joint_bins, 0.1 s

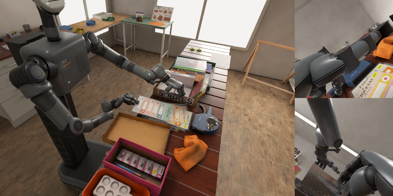R joints 27 10 -89 73 -88 -97 115, 436 106 989, 99 0 -17, 17 0 99, 0, tips 17 37 124, 24 52 125, 6 52 125, -13 40 67. L joints 26 41 -31 100 24 -37 27, 697 159 1045, 44 -17 -88, -81 33 -47, 0, tips 118 -40 51, 23 -33 79, 6 -40 107, -13 -38 59. Torso joints 754. Base. Camera 685 -645 1662, -18 76 -63, 96 27 4

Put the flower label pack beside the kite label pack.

130 130 128 136 125 127 121 0 130 137 123 128 123 126 128 123 125 128 128 127 128 128 128 128 128 128 128 0 128 128 128 128 128 128 128 128 128 128 128 128 128 128 128 128
